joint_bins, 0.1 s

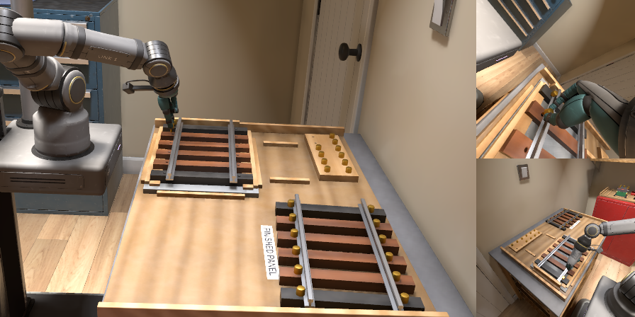R joints 112 54 109 138 -18 51 -75, 325 22 79, 15 -1 -99, 11 99 1, 3, tips 14 28 105, 14 49 106, 6 38 53. Torso joints 464. Base. Camera 421 -1274 578, 5 91 -41, 100 -3 6

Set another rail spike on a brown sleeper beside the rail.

126 128 127 127 128 128 128 0 128 128 128 128 128 128 128 128 128 128 128 128 128
